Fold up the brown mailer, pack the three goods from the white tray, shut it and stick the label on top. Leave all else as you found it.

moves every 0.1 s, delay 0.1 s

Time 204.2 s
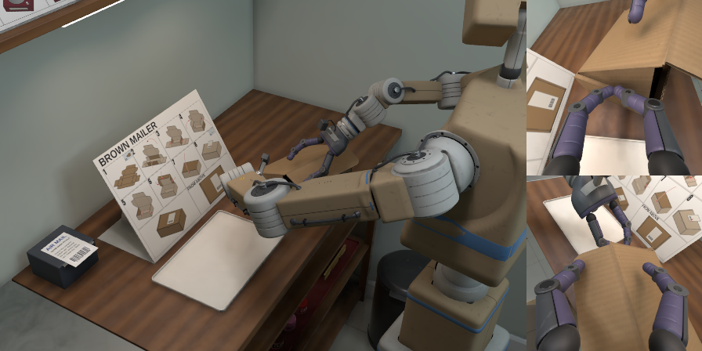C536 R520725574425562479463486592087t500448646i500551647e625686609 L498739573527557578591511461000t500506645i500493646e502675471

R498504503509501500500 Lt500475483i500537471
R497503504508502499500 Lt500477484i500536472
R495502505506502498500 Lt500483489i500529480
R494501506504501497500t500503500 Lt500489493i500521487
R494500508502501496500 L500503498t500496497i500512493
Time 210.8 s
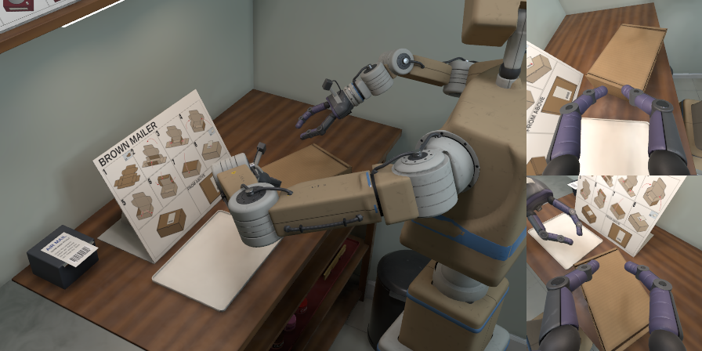C536 R522708596419557487483498599035t500471646i500523647e631680616 L496724563526557578591511461020t500519646i500482647e495668457

Rt500507498i500485496 L501499498
R501498499t500505500i500498500
Rt500508498i500490497
Rt500516494i500481491
Rt500500501i500504501
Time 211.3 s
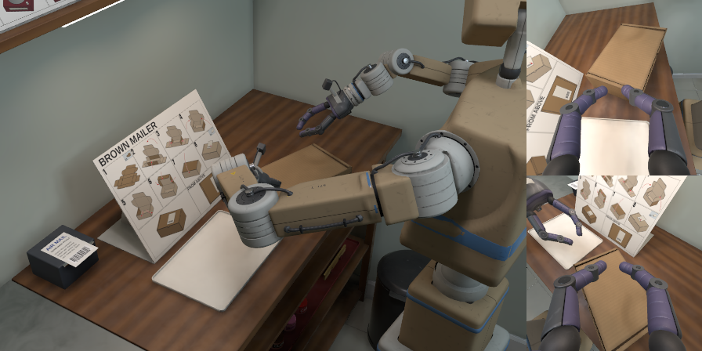C536 R522707596419557487483498599014t500482645i500513645e631680616 L496725563526557578591511461020t500519646i500482647e495668456

B499502497
B497508487
L501498499 B495515473
R501498497500500500500t500499500 B493522459
R500499497 B490529448
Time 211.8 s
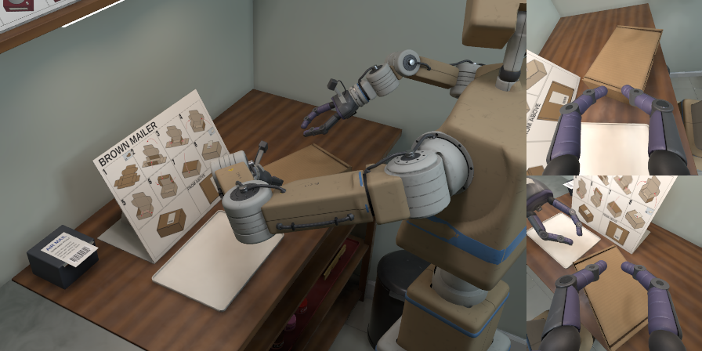C536 R526707597419557492489498599021t500481646i500518646e635680612 L498724565531558576589511455020t500519646i500482647e492668458

B488535438
B488538432
B488540428
B487540429
B487539431
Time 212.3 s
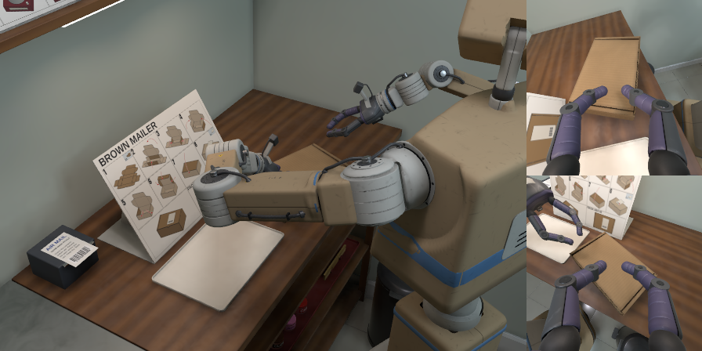C536 R544708596419557512514498599022t500480646i500519646e652680585 L509724572549557566575511435020t500519646i500482647e477668470

B489535437
B491529448
R502499501 B492524457
B494516471
B497508486
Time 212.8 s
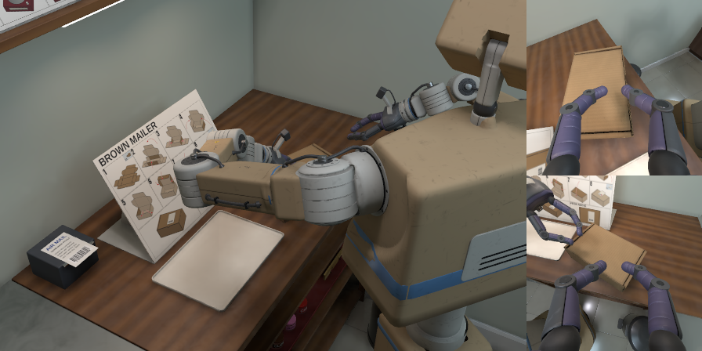C536 R557707592423558528533498594022t500480646i500519646e662680558 L518725576561557555560511421020t500519646i500482647e466668483

hold
hold
hold
hold
L482497486505501493500
